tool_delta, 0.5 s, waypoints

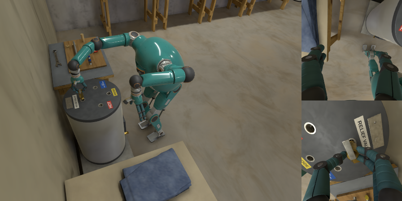R -495 1102 1126, -2 100 0, -100 -2 -6, 20, tips 0 -19 144, 12 19 146, -12 18 146. L -55 972 833, 0 100 0, -52 0 85, 126, tips 0 75 145, 12 -74 147, -12 -74 147. Base. Camera 2001, 2 73 69, 100 -3 0

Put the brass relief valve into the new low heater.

R501500514500499500485t500527487i500475489m500476490 L500500500 B500500500
